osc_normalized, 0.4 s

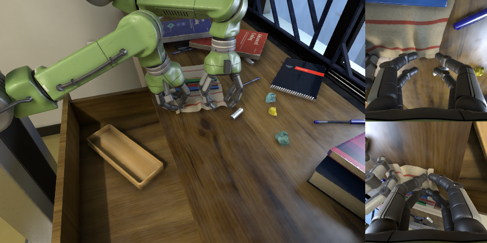R 415 -102 828, 35 21 -91, -93 14 -33, 0, tips 18 -4 148, 18 12 148, -18 5 148, -18 -7 148. L 527 -145 828, -3 -17 -98, 99 -15 0, 34, tips 18 25 146, 18 -25 146, -18 -25 146, -18 25 147. Base. Camera 265 -617 1256, 22 69 -69, 95 -30 0

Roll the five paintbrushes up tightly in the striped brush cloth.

[0.000, 0.002, 0.006, 0.005, -0.017, 0.000, 1.00, 0.000, 0.000, 0.000, 0.000, 0.000, 0.000, 0.000, 0.000, 0.000, 0.000, 0.000, 0.000, -0.006, -0.001, -0.059, 0.000, 0.000, 0.000, 0.46, 0.000, 0.000, 0.000, 0.000, 0.000, 0.000, 0.000, 0.000, 0.000, 0.000, 0.000, 0.000, 0.000, 0.000, 0.000]
